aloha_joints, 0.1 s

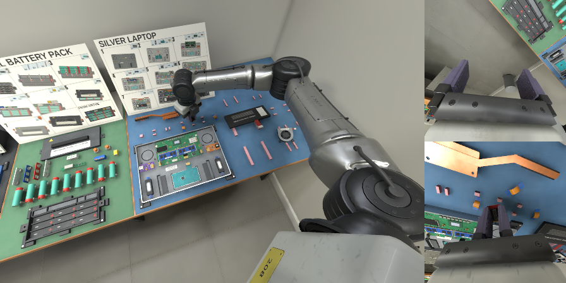R joints 74 49 -85 93 79 -83 45, 555 -297 52, 0 0 -100, -3 -100 0, 15. L joints 125 60 -112 93 107 -98 31, 511 403 334, 0 0 -100, 0 -100 0, 94. Torso joints 301. Base. Head -48 62. Camera 203 -48 611, 31 -35 -88, -74 -67 0
[2.182, 1.045, -1.951, 1.626, 1.875, -1.712, 0.545, 1.00, 1.290, 0.858, -1.478, 1.615, 1.380, -1.455, 0.791, 0.15, 0.301, 0.000, 0.000, 0.000, -0.838, 1.081]

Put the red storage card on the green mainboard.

[2.182, 1.046, -1.951, 1.626, 1.875, -1.711, 0.545, 1.00, 1.294, 0.790, -1.486, 1.635, 1.377, -1.468, 0.624, 0.14, 0.301, 0.000, 0.000, 0.000, -0.837, 1.081]
